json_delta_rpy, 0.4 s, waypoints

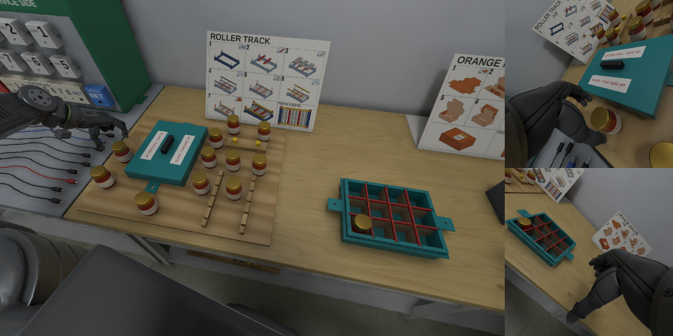R 356 -422 243, 0 0 -100, 97 25 0, 81, tips 13 -10 103, 18 89 104, 3 90 105, -11 90 102, -24 88 86. L 403 609 98, 0 0 -100, -95 31 0, 59, tips 12 -3 105, 20 -75 105, 5 -75 105, -9 -34 55, -18 -33 50. Base. Head 23 52. Camera 120 30 584, 57 24 -79, 39 -92 0

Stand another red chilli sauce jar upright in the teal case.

{"right": {"position": {"x": -0.1, "y": 0.0, "z": 0.0}}, "left": {"position": {"x": 0.1, "y": -2.5, "z": -0.4}, "thumb": {"thumb_x": 0.1, "thumb_y": -0.1, "thumb_z": 0.0}, "index": {"index_x": 0.4, "index_y": 0.4, "index_z": 0.0}, "middle": {"middle_x": -0.5, "middle_y": -0.1, "middle_z": 0.0}, "ring": {"ring_x": 0.0, "ring_y": -0.1, "ring_z": 0.1}, "little": {"little_x": 0.3, "little_y": 0.0, "little_z": 0.1}}}
